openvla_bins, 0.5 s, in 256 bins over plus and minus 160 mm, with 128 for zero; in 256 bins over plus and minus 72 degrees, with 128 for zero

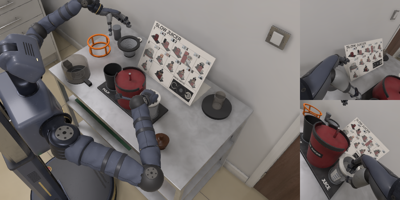R -16 20 1347, 5 49 87, 35 -83 44, 10, tips 14 34 124, 24 59 125, 6 60 125, -10 42 56, -22 41 51. L -159 -374 1467, 37 88 31, -81 47 -35, 96, tips 15 12 123, 21 -106 124, 4 -106 125, -13 -107 122, -28 -104 102. Base. Camera 1245, 1 -60 -80

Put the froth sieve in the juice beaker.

128 138 142 128 128 128 0 128 128 128 128 128 128 128 128 128 128 128 128 128 128 128 128 128 128 128 128 128 255 128 128 128 128 128 128 128 128 128 128 128 128 128 128 128 128 128 128
